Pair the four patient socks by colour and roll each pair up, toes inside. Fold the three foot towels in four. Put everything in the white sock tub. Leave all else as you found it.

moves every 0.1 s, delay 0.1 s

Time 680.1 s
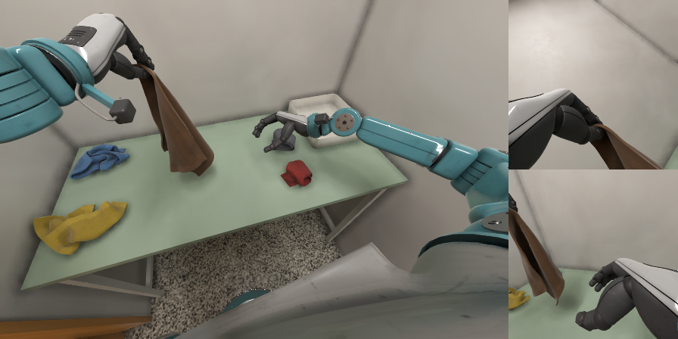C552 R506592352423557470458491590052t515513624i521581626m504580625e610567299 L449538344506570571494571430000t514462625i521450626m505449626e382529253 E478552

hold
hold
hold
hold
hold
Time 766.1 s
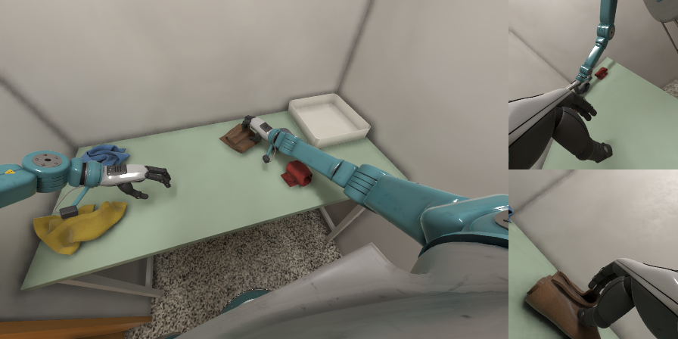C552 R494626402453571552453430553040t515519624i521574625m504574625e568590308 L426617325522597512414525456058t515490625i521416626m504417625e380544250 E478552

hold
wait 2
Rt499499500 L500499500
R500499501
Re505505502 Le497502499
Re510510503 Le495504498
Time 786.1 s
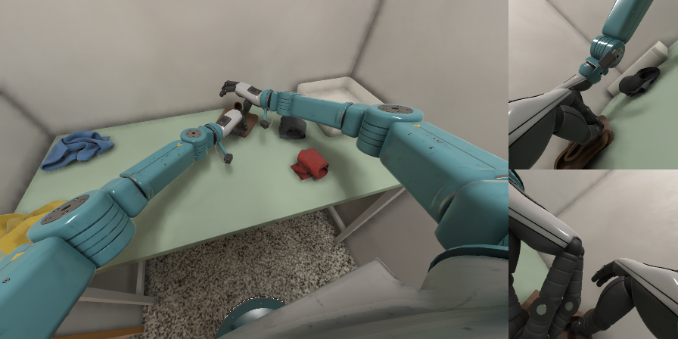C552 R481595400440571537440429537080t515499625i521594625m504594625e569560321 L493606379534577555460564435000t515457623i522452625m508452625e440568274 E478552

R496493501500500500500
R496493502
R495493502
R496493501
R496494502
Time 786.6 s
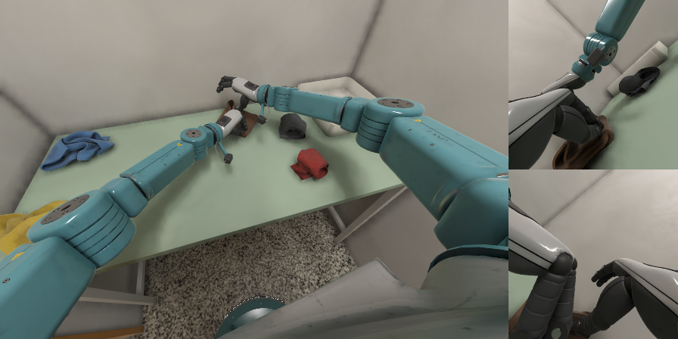C552 R479591400440571537440430537080t515499625i521594625m504594625e568558322 L493606379534577555460564435000t515457623i522452625m508452625e440568274 E478552

R497495502
R497497501
hold
R499499500
hold
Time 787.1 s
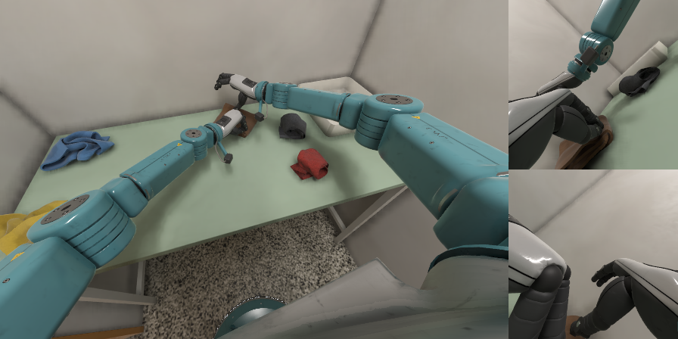C552 R477589401440571537440430537080t515499625i521594625m504594625e566556323 L493606379534577555460564435000t515457623i522452625m508452625e440568274 E478552

hold
hold
L499499498
R500499501 L498498496
R499499501 L495495494
R498498501 L494494492
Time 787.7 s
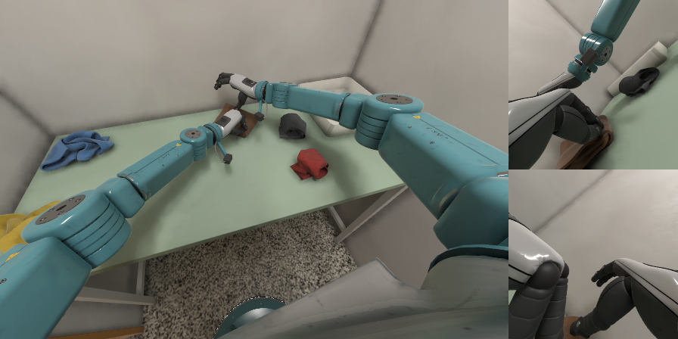C552 R477589401440571537440430537080t515499625i521594625m504594625e566556323 L492606378534577555459564435000t515457623i522452625m508452625e438567274 E478552

R497498501 L493494489
R497498501500500501500 L493494488
R497499502 L492495487
R497500502 L492496487
R497500502 L492497487
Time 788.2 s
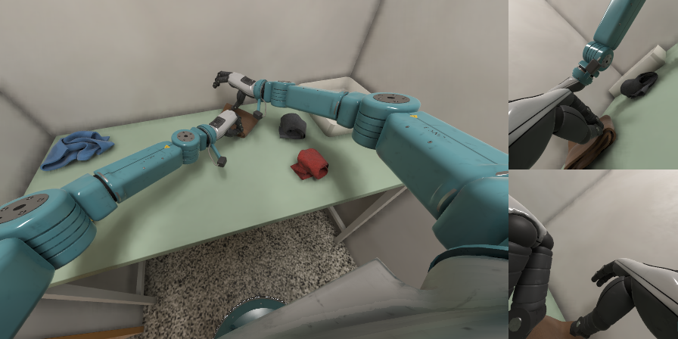C552 R476588402440571537440429537080t515499625i521594625m504594625e565556323 L489603373534577555460564435000t515457623i522452625m508452625e426564272 E478552

R497500501 L492497488
R496500502 L492497487t503477489i498516492m497505497
R496500502 L492498487t502483492i499511495m497503498
R496500502 L491499487500500500500t501486493i500509495m497502498
R496500502 L492499487t501495497i499503498m499499500
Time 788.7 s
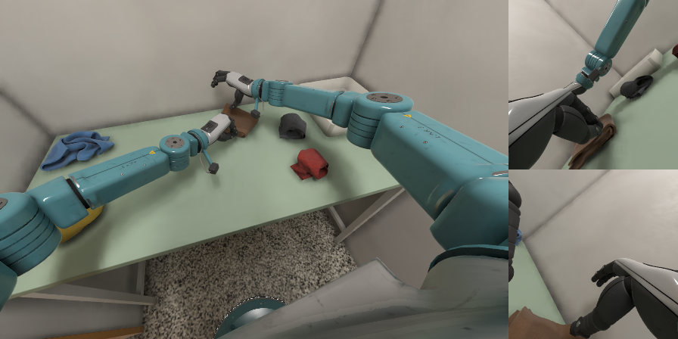C552 R474588403440570537440429537080t515499625i521594625m504594625e562556323 L484601366534577555460564435000t514456623i522451625m505452625e416562269 E478552

R496500503 L492499487t500503500i498497501m499498501
R496500502 L493499488
R497500502 L495500491t500502500
R498500501 L496500495
L498500498
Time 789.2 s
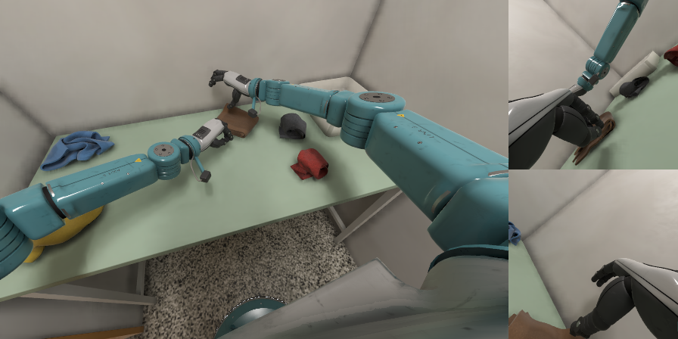C552 R472588404440570537440429537080t515499625i521594625m504594625e558555323 L481601360534576555460564435000t514457622i523449626m503449625e409561265 E478552

L500500499
Li499501500
L500500500m501500500
hold
R500499500t500505499i500493500m500494500 L499498499500499500500t501501501i500499500m500499500
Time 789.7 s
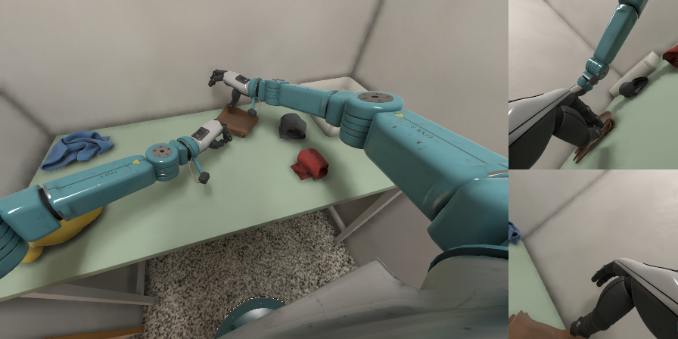C552 R472588404440570537440429537080t515499625i521594625m504594625e558555323 L480601359534577555460564435000t513458622i522449626m504449625e408561265 E478552

R502497499500501499500t500510499i500488500m500488500 L497496496499498500500t501510502i501490501m500490501
R504494498t500511500i500487500m500488500 L494492492499496501500t501519502i501480501m499479502
R507491497499502498500t499513500i500487500m500488500 L491489487498494502500t501519501i500482500m501485499e487475499
R508489495498502498500t499512500i500489500m500489500 L489486485497493502500i499486498m501488499e485469498
R510488493498503497500t500510500i500495500m500495500 L486485483496492502500i499491499e486468497
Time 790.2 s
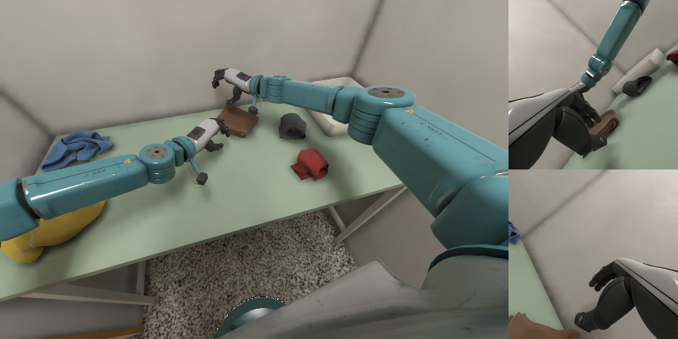C552 R474585403442572538440431539049t515514624i521577625m504579625e562553324 L477597355529578555463562431028t514476624i522434626m504432626e404555264 E478552

R511489491498503497500t500502500i500497500m500496500 L484485483495491502500i499495500e486470495
R512489490498504497500t500502500 L483485483495491502500i499499500m500499500e488472494
R513490489497504497500t500502500i500497500m500499500 L483486483495491502500e490473494
R513490487497504497500t501513498i500491498m500496499 L483486484495490502500e491474493
R514491485497505496500t500502500i500498500m500499500 L482486484494490501500e492475493
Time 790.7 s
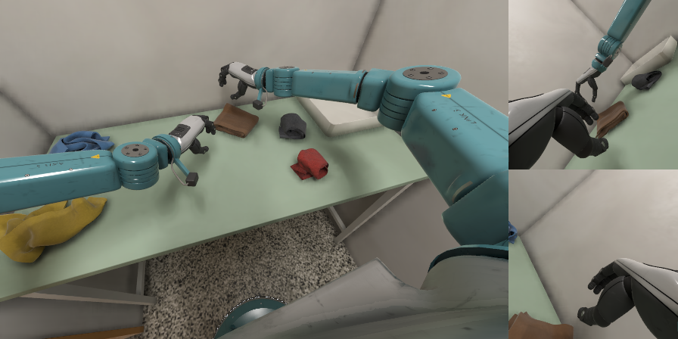C552 R480579398449577539439436546036t515521624i521571625m504573625e573545324 L468590346518583552474555421037t514480624i521428626m504427626e397540262 E478552

R515491484497505496500t500498501i500503501 L481486485494490501500
R515492483496505496500i500505501 L480487485493490501500
R515492481496505496500t500497500 L481487485493491501500
R517493479496506496500 L480487485493490501500
R518493478496506496500 L479488486492490501500e495475489
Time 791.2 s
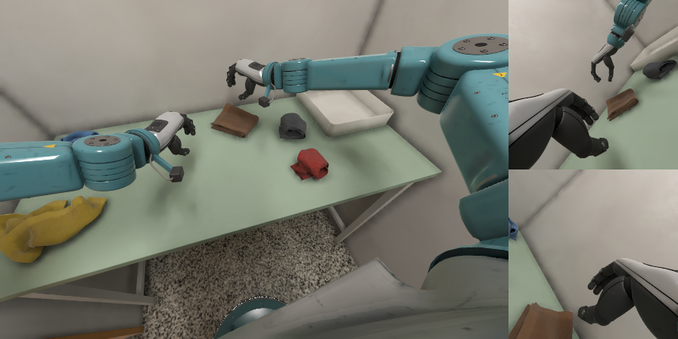C552 R489575388458582538440443556035t515522624i521572625m504572625e584534322 L457582337508589545488545412037t514480624i521428626m504427626e393528257 E478552

R518493477495507495500 L478488486492490501500e497474489
R518494475495507495500 L478488486492490501500
R517495475495507495500e515482490 L478490487492490501500
R517496476495506495500e514483490 L479491489492490500500
R515497479496505496500 L482493491493492500500
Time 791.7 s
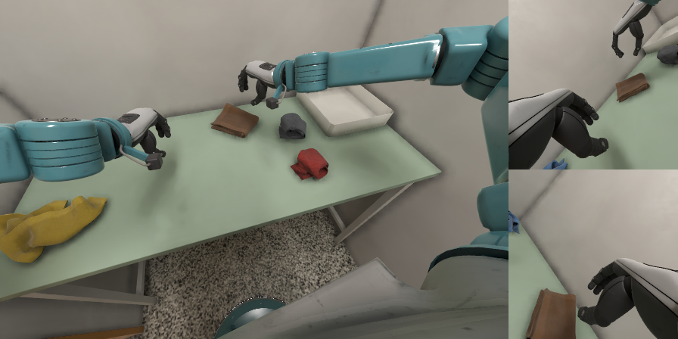C552 R499572376469588536443453567036t515521624i521572625m504572625e593525317 L446577330499595532504532405037t514480624i521428626m504427626e390517251 E478552

R511499484496504497500 L487495493494494500500
R506499491498503498500 L492497496496496500500
R503499496
hold
hold
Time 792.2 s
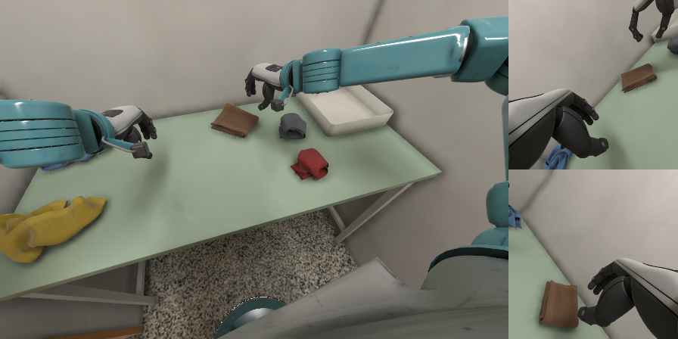C552 R503571370475591534445458572036t515521624i521572625m504572625e597522314 L441575327497597525512525404037t514480624i521428626m504427626e389513247 E478552

hold
hold
hold
R499499501
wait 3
R500501500 L500501501
Re499498500 Le501498501
R500501500e498495500 Le501496501
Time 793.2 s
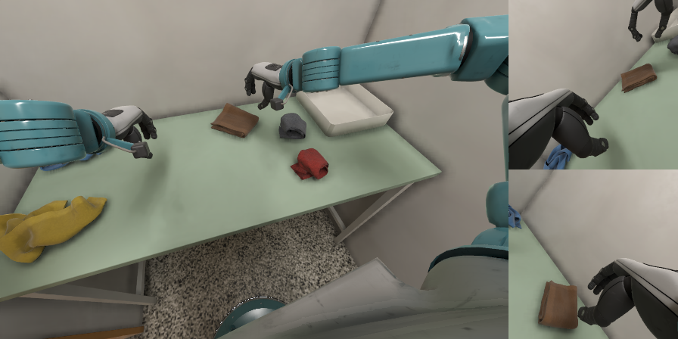C552 R503571370475591534445458572036t515521624i521572625m504572625e597522314 L441575327497597525512525404037t514480624i521428626m504427626e389513248 E478552

Re498493499 L500500500e502494501
R500502500499500500500e497494500 Le503495500
Re496492500 L500501500e504494500
Re496492499 Le504493501
Re496491499 Le504492500
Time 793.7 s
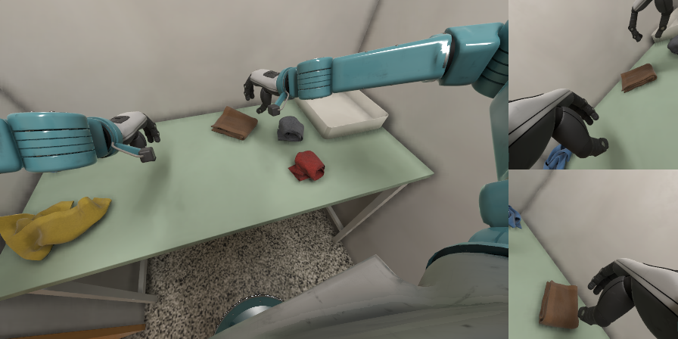C552 R501574374474591533445458572036t515521624i521572625m504572625e594520318 L439577330497597525513525404037t514480624i521428626m504427626e390512250 E478552

R500501499e496492499 Le505493501
Re496492499 L500501500e505492500
Re496491498 Le505491500
Re496491498 Le505492500
Re496493498 L500500500e504494500
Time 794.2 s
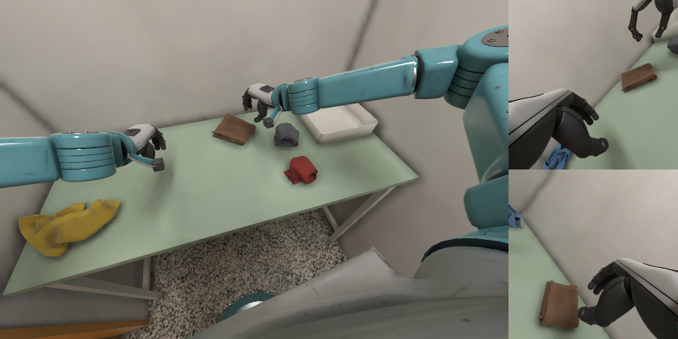C552 R498589379475591533445458572036t515521624i521572625m504572625e589531322 L436593336497597525513525404037t514480624i521428626m504427626e389523256 E478552

R500500500e497494499 Le503495500
Re498495499 L500500500e503495500
L500499500
R500497500e499497499 Le501497500
Re501498499
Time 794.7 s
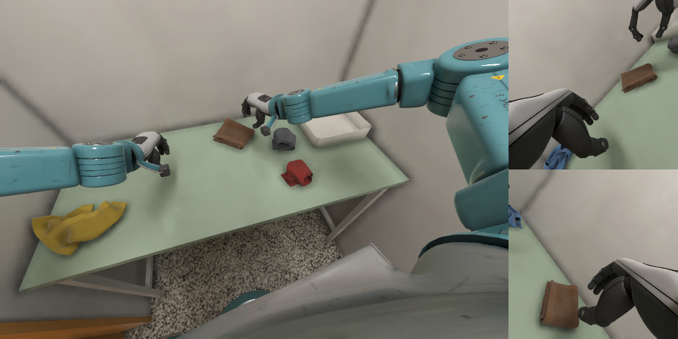C552 R495600381475591534445458572036t515521624i521572625m504572625e584539323 L433603338497597525512526404037t514480624i521428626m504427626e387531259 E478552

R500499500 L500499500
hold
hold
hold
E512499
E538498
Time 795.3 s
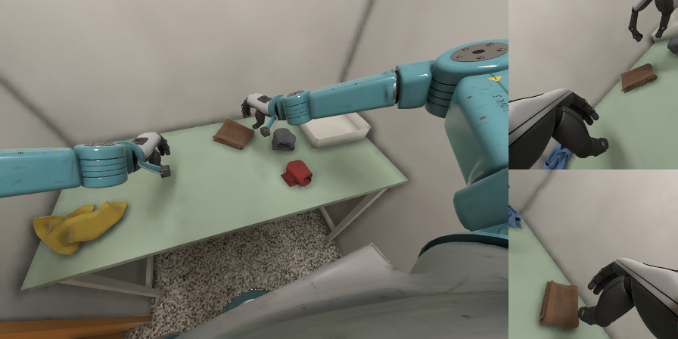C552 R497597383475591534446458573036t515521624i521572625m504572625e586536324 L435601340497597525512525404037t514480624i521428626m504427626e389528261 E478552

E571496
E600495
E614494
E611495
E590496
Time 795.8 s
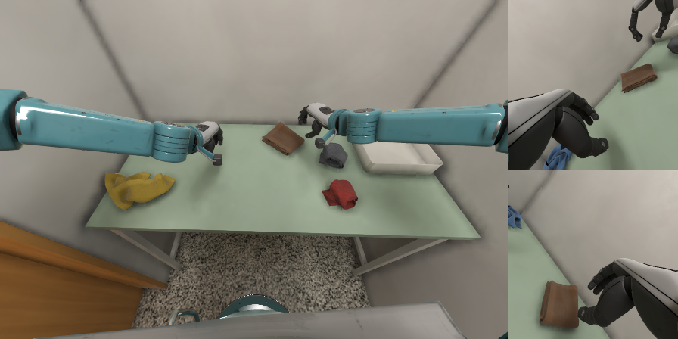C551 R543596375486591540470458586036t515521624i521572625m504572625e610535293 L470600353505597525482525405037t514480624i521428626m504427626e403528291 E500551

E556497
hold
hold
hold
hold
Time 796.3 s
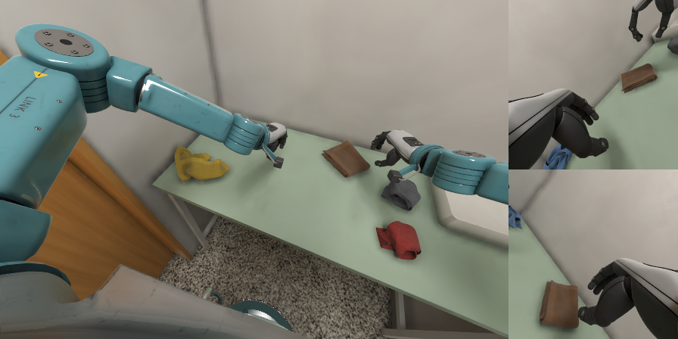C550 R593598348502591542504458591036t515521624i521572625m504572625e624537247 L517602355514597521448525418037t514480624i521428626m504427626e432530323 E518550

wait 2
L496500500500498500500i500499500m500499500
L491501500500495501500
L485502501499492501500
L481503501498489501500
L477504502497487501500
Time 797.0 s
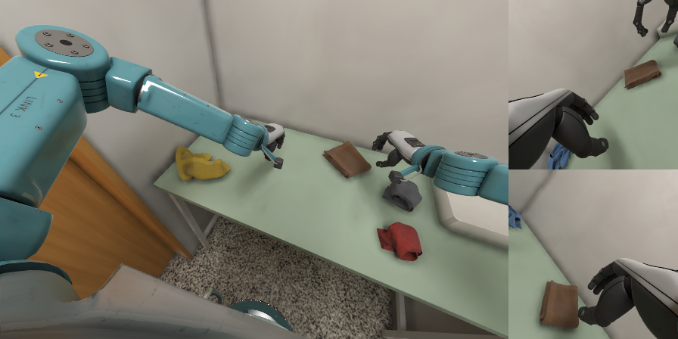C549 R593598347502591542505458591036t515521624i521572625m504572625e624537246 L515602355512597522453525415038t514480624i521427626m504426626e431530323 E518550

L475505502497486501500e492500499
L474506503497486501500e491500498
L474507504497486501500e491501498
L474507504496485501500e492502498
L474510504496485502500e493503499
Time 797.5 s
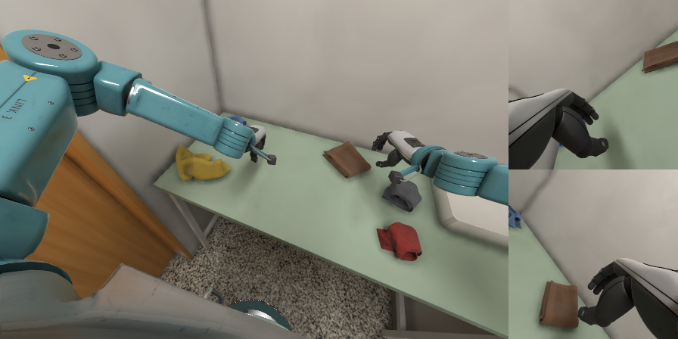C550 R593598347502591542505458591036t515521624i521572625m504572625e624537246 L501605357506598519475520405038t514480624i521427626m504426626e426531322 E518550

L475509505496486502500e494502499
L475510505496486501500
L474509506496486501500
L474511506496486500500
L475513507495486500500
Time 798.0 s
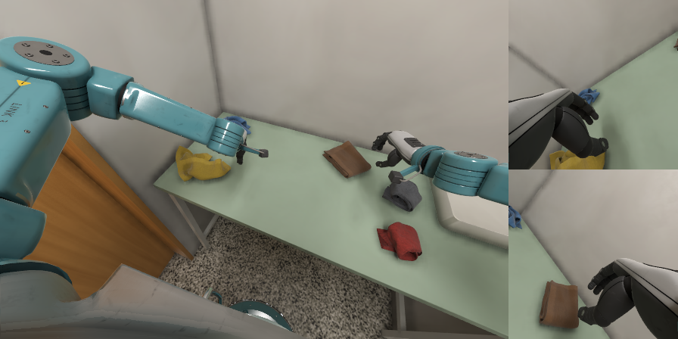C549 R593598347502591542505458591036t515521624i521572625m504572625e624537246 L487610359500599512500512401038t514480624i521427626m504426626e422533322 E518550

L475515507495486499500e493505498
L477514507495487499500
L479513506496489499500
L483511505497491500500
L489508503498494500500
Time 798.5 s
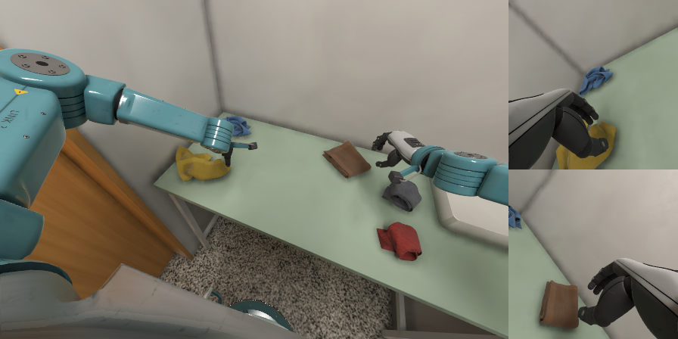C549 R593599348502591542505458591036t515521624i521572625m504572625e624537246 L475618362500600503524503403038t514480624i521427626m504426626e418536321 E518550

L495503502
L498501501499499500500
hold
hold
hold
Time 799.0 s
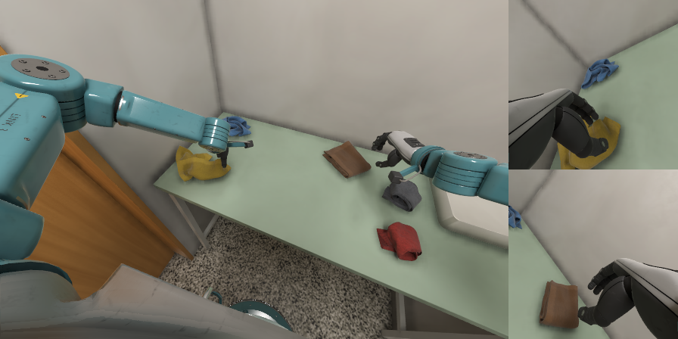C549 R593599348502591542505458591036t515521624i521572625m504572625e624537246 L472620363500600500530500404038t514480624i521427626m504426626e417538320 E518550

L499502501500502500500i500501500m500501500
L497506502500505500500
L494511504500507500500
L493515505500508499500
L494519505500509499500
L494521505500509500500
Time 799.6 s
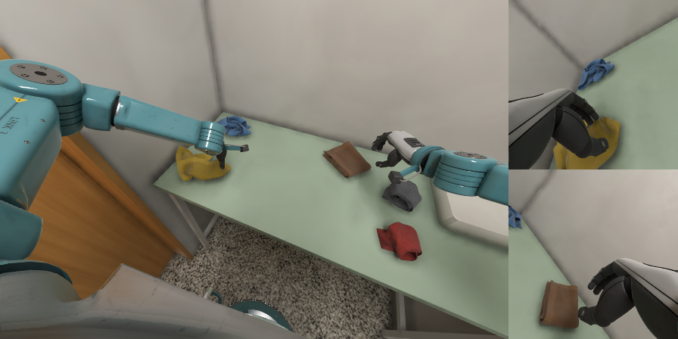C549 R593599348502591542505458591036t515521624i521572625m504572625e624537246 L470624364500600500521500402037t514480624i521428626m504427626e414540319 E518550

L496521504500507500500e494515497
L498518503500505500500
L499514501500503500500
L499509501501502500500
L500505500
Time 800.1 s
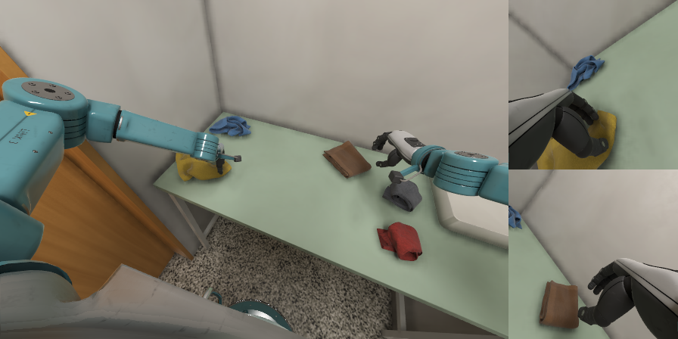C549 R593598347502591542505458591036t515521624i521572625m504572625e624537246 L468633366500600500510500400037t514480624i521428626m504427626e413545318 E518550

hold
L500501500t501499501
Lt501499500i500500499
hold
L500501500
L500502500m500500499
L500502500i501499500
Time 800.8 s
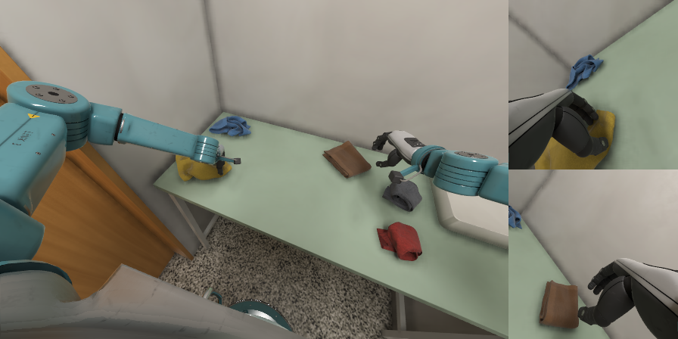C549 R593598347502591542505458591036t515521624i521572625m504572625e624537246 L468635366500600501509501400036t515478624i521428625m504428625e413546318 E518550

L500502500
L500503500
Lt500497500i500501500
Lt501491499i499504500m500502500
L500503500t501486497i499508499m500504500
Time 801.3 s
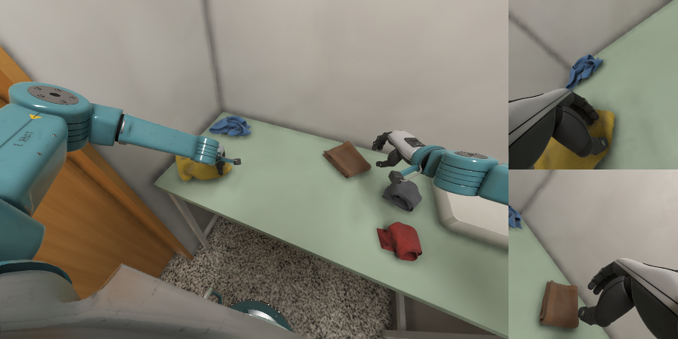C549 R593598347502591542505458591036t515521624i521572625m504572625e624537246 L468635366500600501509501400034t515477624i522428625m504428624e413547319 E518550

hold
Lt500495499i500504499m500503500
Lt500501501i500501500
Lt500503502
Lt500503501i500499501m500500501
hold
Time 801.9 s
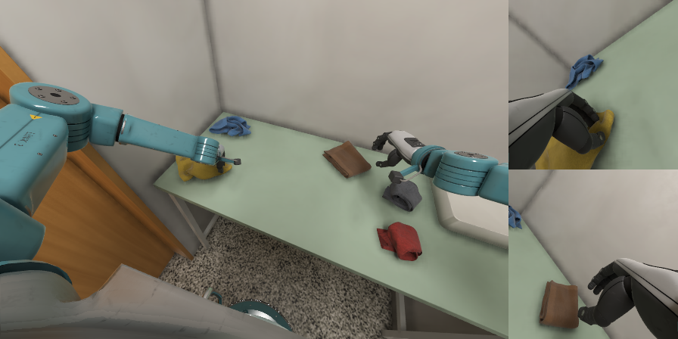C549 R593598347502591542505458591036t515521624i521572625m504572625e624537246 L468635366500600501509501400021t515469623i521433624m504432624e413547319 E518550

Lt500499500i500501500m500501500
L500503499t501489497i500508498m500505499
Lt502478493i500515496m500508498
Lt503473489i499518494m500510497
L500503499i499516494m500508497
L500504499t504479491i499516495m500508498
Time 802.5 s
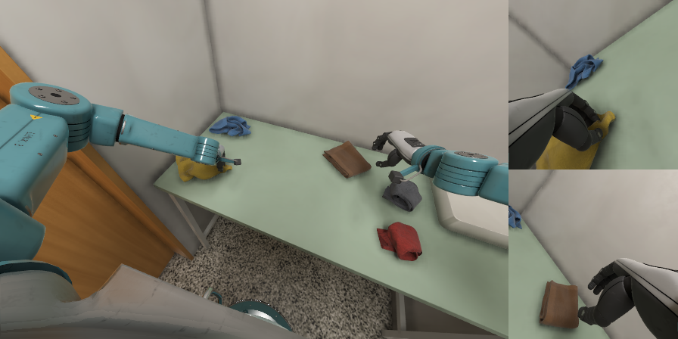C549 R593598347502591542505458591036t515521624i521572625m504572625e624537246 L468636366500600501509501400007t514461621i521439624m504438623e413547319 E518550

Li500516494
Lt504478490i500517494m500508498
Lt504477489i499517493m500509497
Lt504476489i498517493
hold
L499503499i500518493
hold
L499504499m501509497
hold
Lt504475489
hold
L500503499i498518493m500509497
hold
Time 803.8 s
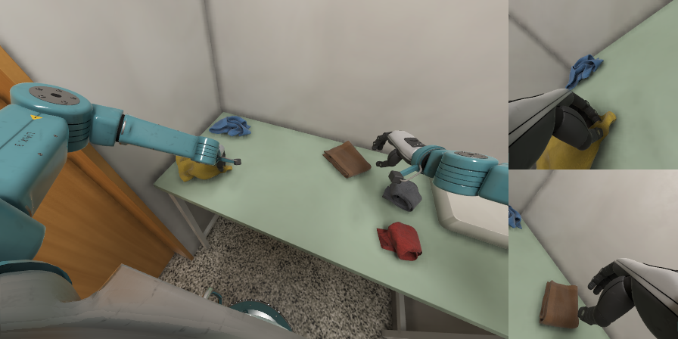C549 R593598347502591542505458591036t515521624i521572625m504572625e624537246 L468635367500600501509501400006t515461622i522440624m504440624e413547319 E518550

L500504499t504474488i497519492m500510496
hold
Li498519492m501510496
L499504499499500500500
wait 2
R501499499499499502500t500496500i500505500m500505500 L499499498500500500500
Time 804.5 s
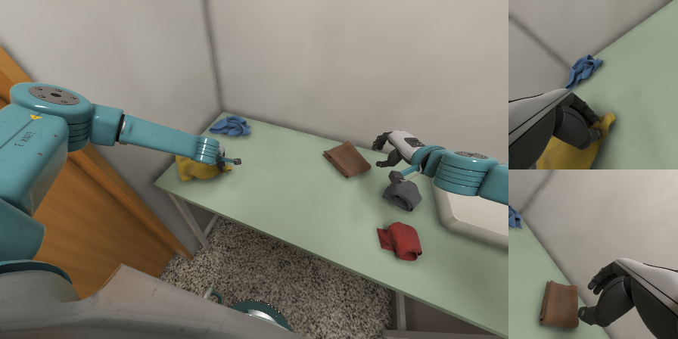C549 R593598347502591542505458591036t515521624i521572625m504572625e624537246 L468635367500600501508501400005t514461623i519440624m504441624e413547319 E518550

R501497497499499504500 L500493498501501500500i501520492
R502495493497498507500t500496500 L502484499503502500500
R501493490496497510500i500501500 L503476499504503500500
R502492489496496513500 L505470498505504501500t504473487m500510496
R502493489496496514500 L506468497506505501500e494483498
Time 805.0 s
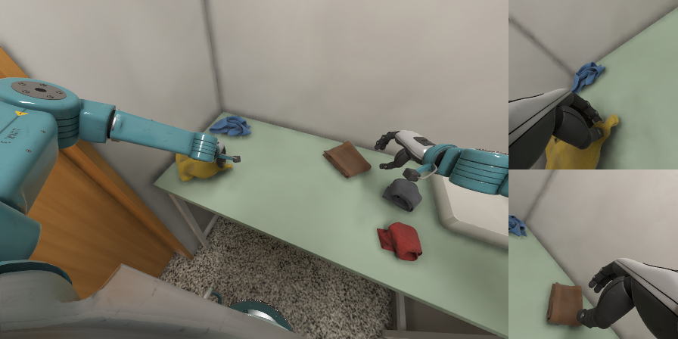C549 R593596344490592538506463593045t515517624i521577625m504577625e626534243 L469628366500600505505505400005t516461623i524442625m505441625e411545318 E518550

R502494489496497513500 L508468497506505500500
R500495489496497512500 L509468497506505499500
R499496490496498512500 L510468497506506499500t503472487m501511495
R499497490497498512500 L511468496507507499500
R499498490497498512500 L513468495507507499500
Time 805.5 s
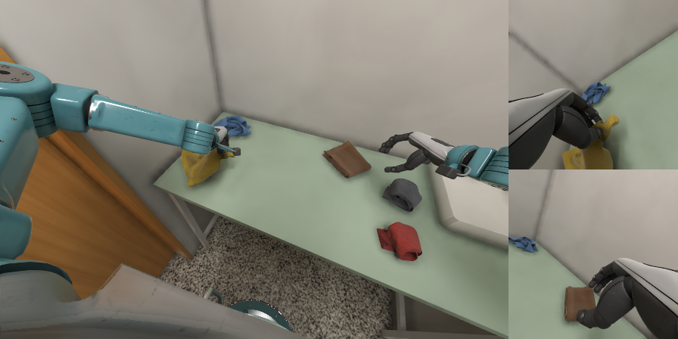C549 R593593338466589530509471595045t515517624i521577625m504577625e626527239 L474611365502599517495517402004t516461623i524441625m505441625e407538316 E518550

R499498490497499511500 L515467495507508499500i496520491e498486498
R498498490497499511500 L518467496508508499500
R498499490498499511500 L519468495508509499500i497521491
R498499490498499510500 L521468494508509498500
R498500490497499510500 L521469494508509498500
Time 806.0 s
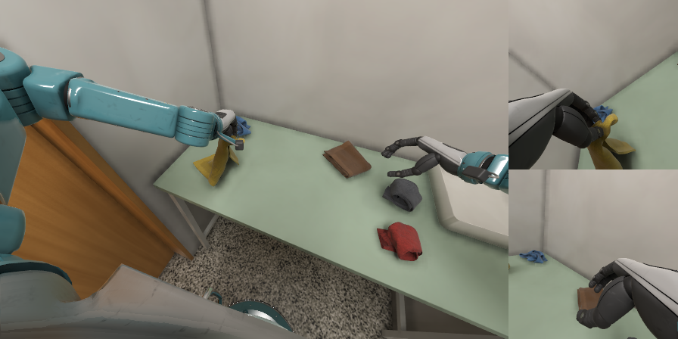C549 R591592332448582526512477597045t515517624i521577625m504577625e626521238 L483593362507595530482531407004t517460623i524441625m505441625e406531315 E518550

R498500490497499510500 L522469494508509498500e505489501
R498500491498499510500 L522470494508509498500e506489501
R498500491499499510500 L523470494508509498500t502472487e505489501
R498501491498500510500e506511490 L523471493508510498500e505489501
R498501491498500510500e506513490 L523471493507509497500
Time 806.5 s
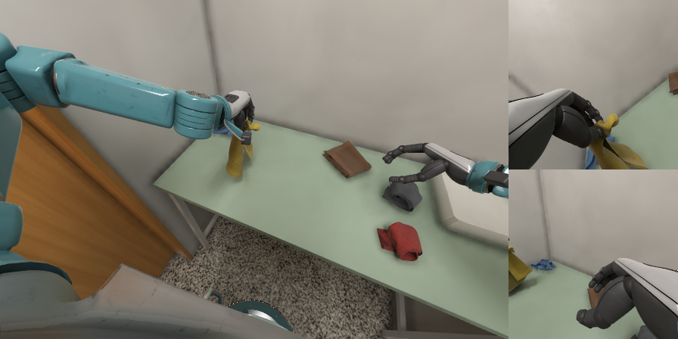C549 R590591327434572522514483598045t515517624i521577625m504577625e627523234 L495577359516590541468544416004t517460623i526442625m505441625e408526315 E518550

R498501491498500510500e504512491 L522472494507509497500m499512494
R497501492498500510500 L523473494506509497500
R496502492498501510500e503513492 L523473493506509497500
R495501493499501510500e504516491 L523473492506508497500m501512495
R496502492499501510500e504517490 L524474492506508496500
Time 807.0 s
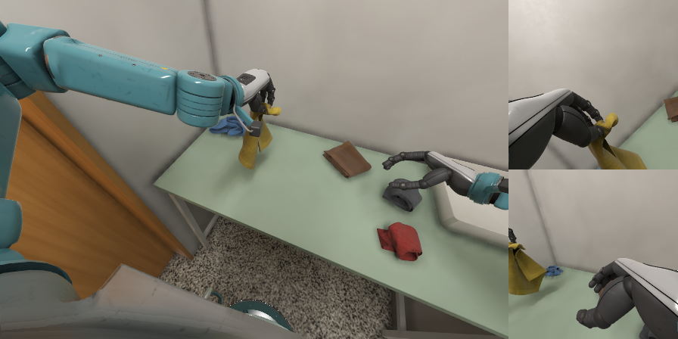C550 R587591323422559520517490598045t515517624i521577625m504577625e630530229 L507562356528583548459555428003t518460623i526442625m503441625e411521315 E518550

R495503493498501510500e503516492 L525477493506509496500i494521491
R494502495498501510500e502514493 L526475494506509496500t501472486
R494502494499501510500e501514494 L526475492505509496500m501512494
R494503493499501510500e501515494 L526476491505509496500
R494503494499501509500e501512494 L525478492505508496500i490518492
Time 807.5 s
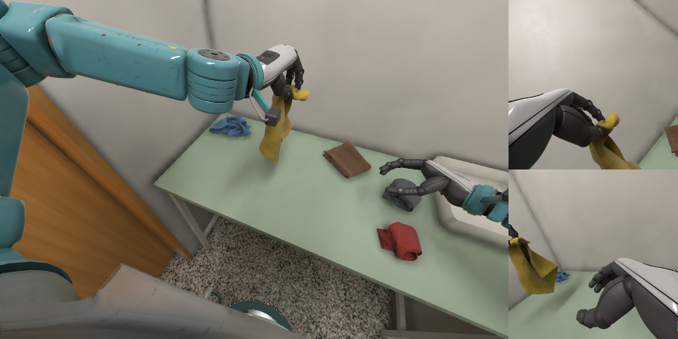C549 R584592320413545520520495598045t515517624i521577625m504577625e631538225 L521549352541576550452565441002t520460623i529444625m504442626e417517317 E518550

R494503496499501508500 L523482493504507496500
R496502497499501506500 L517485495503506497500t501471486i494520491
R497501497499501504500 L511490496502504498500i501522490m501511495
L506495498
hold
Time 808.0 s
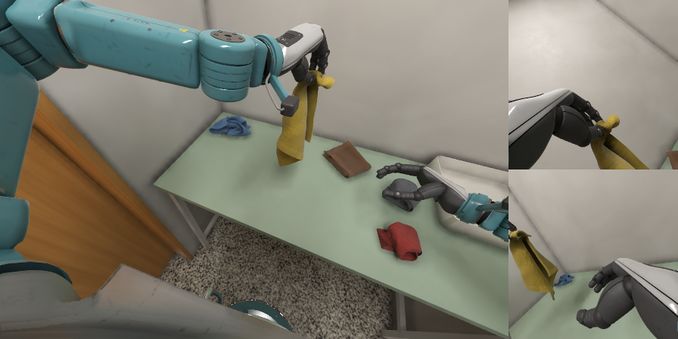C549 R582593318409535521522500597045t515517624i521577625m504577625e631542223 L531541349550571550450570449002t516460624i521442626m504443625e421515318 E518550

hold
hold
hold
hold
E490498
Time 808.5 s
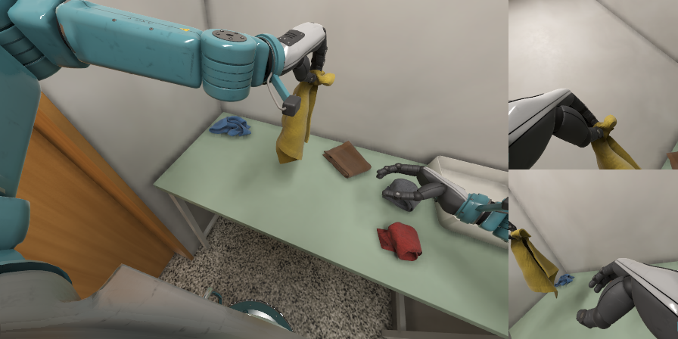C549 R582593318409535521522500597045t515517624i521577625m504577625e631542223 L531541349550571550450570449002t514461624i516443625m504445625e422515318 E518550

E466494
E437489
E419486
E422487
E446491
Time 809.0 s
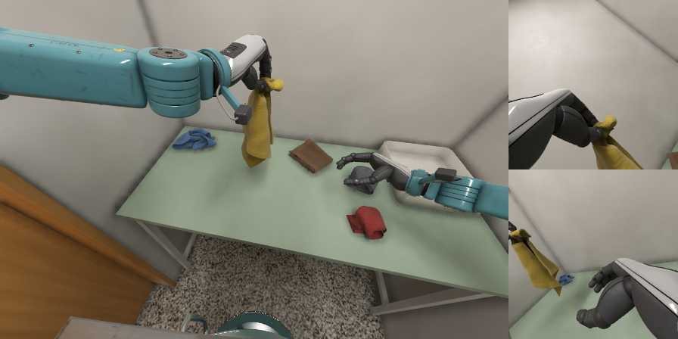C548 R563590335406535501501500600045t515517624i521577625m504577625e632540254 L507538355538571559462570440002t515461624i516443625m504445625e407513301 E503547

hold
hold
hold
hold
hold
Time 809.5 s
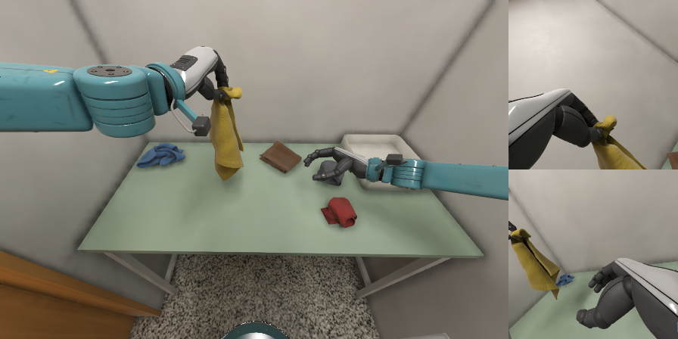C546 R542595338408535484483500598045t515517624i521577625m504577625e624544270 L483543347527571565474570434002t515461624i516443625m504445625e394517276 E495546

hold
hold
hold
hold
hold
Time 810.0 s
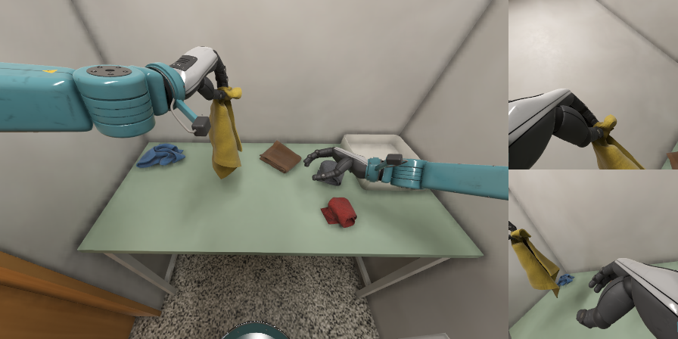C546 R542595338408535484483500598045t515517624i521577625m504577625e624544270 L483543347527571565474570434002t515461624i516443625m504445625e394517276 E495546

hold
hold
hold
hold
hold
